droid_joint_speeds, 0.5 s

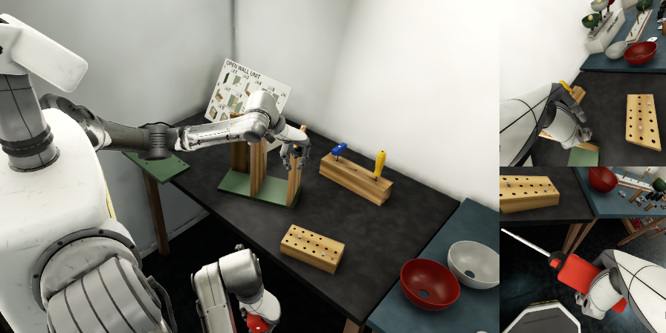R joints 15 27 -63 127 11 -110 107, 373 -86 827, -30 25 -92, 76 -52 -39, 0, tips 17 40 129, 23 57 131, 6 49 130, -11 55 129. L joints 37 36 -31 107 35 -82 31, 688 196 1010, 0 0 -100, -96 29 0, 5, tips 16 -35 134, 17 -66 136, 7 -47 80, -11 -44 71. Torso joints 822. Base. Camera 96 -550 1736, 40 68 -61, 87 -50 0

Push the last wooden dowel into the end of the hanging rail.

[0.00, 0.00, 0.00, 0.00, 0.00, 0.00, 0.00, 1.00, 0.000, 0.000, 0.000, 0.000, 0.000, 0.000, 0.000, 0.000, 0.000, 0.000, 0.000, 0.000, 0.05, -0.40, -0.30, -0.32, -0.41, 0.12, 0.20, 0.95, 0.000, 0.000, 0.000, 0.000, 0.000, 0.000, 0.000, 0.000, 0.000, 0.000, 0.000, 0.000, 0.000, 0.000, 0.000, 0.000]
